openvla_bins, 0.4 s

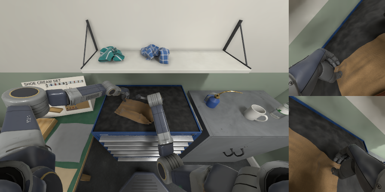R 69 79 720, -1 68 73, 29 -70 65, 20, tips 15 29 124, 21 63 126, 4 64 126, -12 65 122, -28 67 110. L -145 25 771, 2 69 72, -38 68 -63, 20, tips 15 -30 125, 21 -65 125, 4 -64 125, -13 -64 122, -28 -66 109. Base. Head 0 46. Camera 1546, 0 -70 -72

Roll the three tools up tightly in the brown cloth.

127 131 125 128 128 128 18 128 131 128 128 122 128 128 122 128 128 123 128 128 122 128 127 130 125 128 128 128 15 129 124 128 128 133 128 128 133 128 128 134 128 128 134 128 128 128 128 128 128
